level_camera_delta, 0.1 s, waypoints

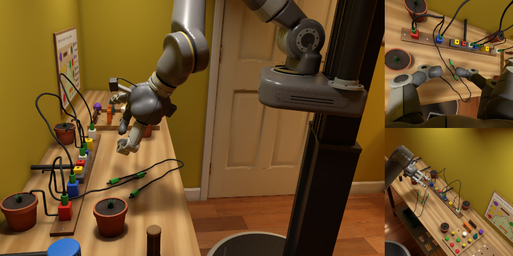R -159 309 717, -54 81 21, -16 -35 92, 27, tips 0 -26 158, 30 125 157, 0 24 160, -30 125 157. Camera 481, 2 35 94, 100 -6 0

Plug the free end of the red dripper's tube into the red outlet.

R509498530504484481501t500500500i500500500m500500500r500500500
